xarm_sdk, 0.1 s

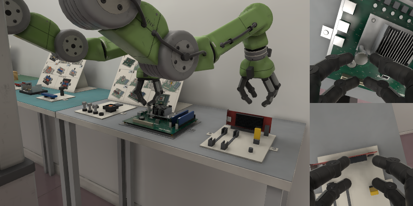R 569 -337 1020, 42 -7 -90, -17 -99 0, 30, tips 18 -23 147, 18 23 147, -18 23 147, -18 -23 147. L 496 54 960, -6 -2 -100, 35 -94 0, 21, tips 19 18 147, 18 -19 146, -18 -10 143, -18 11 143. Base. Camera -232 -488 1192, 79 56 -25, 58 -82 1
right.set_servo_cartesian([568.5, -336.6, 1020.2, -180.0, -25.2, -9.8])
right.set_gripper_position(199)
right.move_thumb(18.4, -22.6, 146.5)
right.move_index(18.4, 22.9, 146.8)
right.move_middle(-18.4, 23.1, 146.9)
right.move_ring(-18.4, -23.2, 146.8)
left.set_servo_cartesian([496.4, 54.5, 960.0, 179.9, 3.9, 20.5])
left.set_gripper_position(142)
left.move_thumb(18.6, 17.9, 146.7)
left.move_index(18.4, -19.2, 146.5)
left.move_middle(-18.4, -9.7, 143.3)
left.move_ring(-18.4, 10.7, 143.1)
base.move(0.0, 0.0, 0.0)

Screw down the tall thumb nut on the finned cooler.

right.set_servo_cartesian([568.8, -336.5, 1020.1, -180.0, -25.2, -9.8])
right.set_gripper_position(201)
right.move_thumb(18.4, -23.3, 146.4)
right.move_index(18.4, 23.6, 147.2)
right.move_middle(-18.4, 23.5, 147.0)
right.move_ring(-18.4, -23.6, 146.9)
left.set_servo_cartesian([501.3, 46.9, 960.2, 180.0, 3.9, 50.5])
left.set_gripper_position(176)
left.move_thumb(18.6, 21.5, 146.8)
left.move_index(18.4, -21.2, 146.4)
left.move_middle(-18.4, -19.0, 145.9)
left.move_ring(-18.4, 18.9, 145.7)
base.move(0.1, 0.1, 0.0)
